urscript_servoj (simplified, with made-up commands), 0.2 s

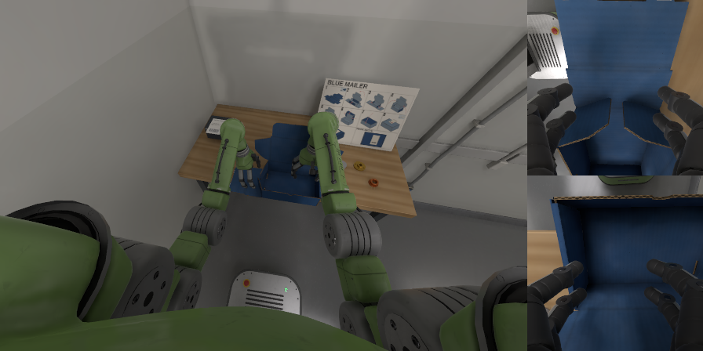R joints -11 -3 85 25 51 -136 -26, 539 -106 975, 0 0 -100, 2 100 0, 71, tips 18 -43 146, 18 44 146, -18 44 147, -18 -44 147. L joints -3 -2 58 55 71 -145 -117, 530 122 929, -2 -21 -98, 100 -5 -1, 96, tips 18 56 146, 18 -56 147, -18 -56 147, -18 56 146. Torso joints 742. Base. Head 8 56. Camera 105 12 1577, 55 8 -83, 14 -99 0
right: servoj([-0.1952, -0.0574, 1.4897, 0.4361, 0.8953, -2.3772, -0.4566])
right: rq_move(111)
right: set_thumb([0.018, -0.043, 0.146])
right: set_index([0.018, 0.044, 0.146])
right: set_middle([-0.018, 0.044, 0.147])
right: set_ring([-0.018, -0.044, 0.147])
left: servoj([-0.0521, -0.0276, 1.0102, 0.9673, 1.2411, -2.5361, -2.0376])
left: rq_move(61)
left: set_thumb([0.018, 0.056, 0.146])
left: set_index([0.018, -0.056, 0.147])
left: set_middle([-0.018, -0.056, 0.147])
left: set_ring([-0.018, 0.056, 0.146])
set_torso([0.742])
set_base([0.000, 0.000, 0.0000])
set_head([0.1407, 0.9765])

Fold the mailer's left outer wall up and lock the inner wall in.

right: servoj([-0.2132, -0.0357, 1.4770, 0.4238, 0.8902, -2.3695, -0.4439])
right: rq_move(110)
right: set_thumb([0.018, -0.044, 0.146])
left: servoj([-0.0304, -0.0213, 1.0077, 0.9621, 1.2456, -2.5428, -2.0542])
left: rq_move(60)
left: set_index([0.018, -0.057, 0.146])
left: set_middle([-0.018, -0.055, 0.147])
set_base([-0.002, -0.006, -0.0021])
